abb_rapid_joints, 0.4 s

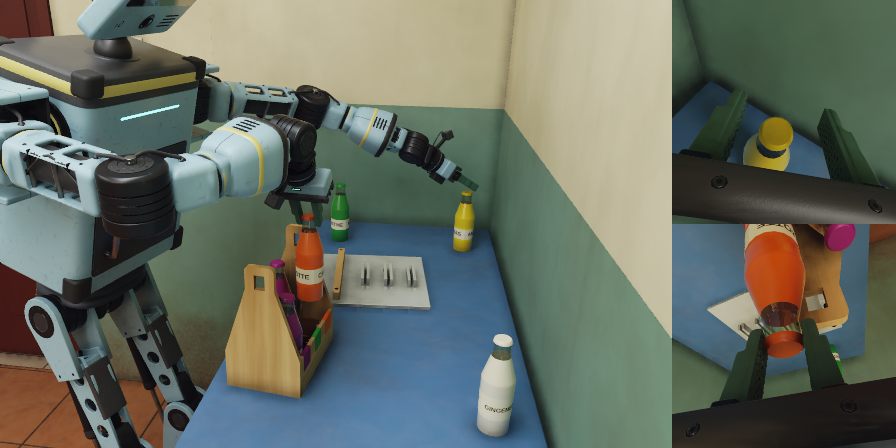R joints 98 16 -83 96 -86 69 -19, 427 77 293, -6 48 -88, -99 -12 0, 29. L joints 93 60 -106 44 53 -20 62, 618 747 208, 67 51 -54, 60 -80 0, 60. Torso joints 492. Base. Camera 902 -921 697, -36 86 -35, 92 39 1
T_ROB_R: MoveAbsJ [98.3,16.4,-82.9,96.3,-85.8,68.7,-18.9], vmax, fine, tool0;
T_ROB_R: g_MoveTo 29.2;
T_ROB_L: MoveAbsJ [92.5,59.6,-106.4,43.6,52.5,-19.7,61.9], vmax, fine, tool0;
T_ROB_L: g_MoveTo 60.2;
Set_torso [491.7];
Set_base [0.0,0.0,0.0];

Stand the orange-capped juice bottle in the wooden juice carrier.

T_ROB_R: MoveAbsJ [97.4,16.5,-83.0,95.8,-85.7,68.3,-20.2], vmax, fine, tool0;
T_ROB_R: g_MoveTo 0.0;
T_ROB_L: MoveAbsJ [90.5,58.2,-106.0,41.2,52.5,-18.2,62.5], vmax, fine, tool0;
Set_base [-0.2,0.2,0.0];
